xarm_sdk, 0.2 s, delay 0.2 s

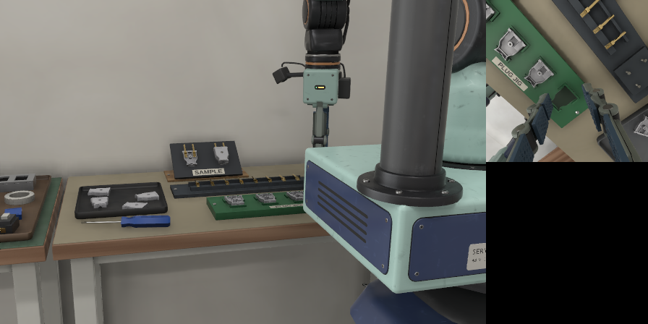R 434 2 922, 0 -2 -100, 89 -45 1, 48. Base. Camera -486 393 1179, 94 -24 -25, -25 -97 1
arm.set_servo_cartesian([434.3, 1.9, 922.2, 179.4, 0.9, 63.2])
arm.set_gripper_position(293)
base.move(0.0, 0.0, 0.0)

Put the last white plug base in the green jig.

arm.set_servo_cartesian([461.2, -70.2, 926.9, 179.4, 0.3, 14.6])
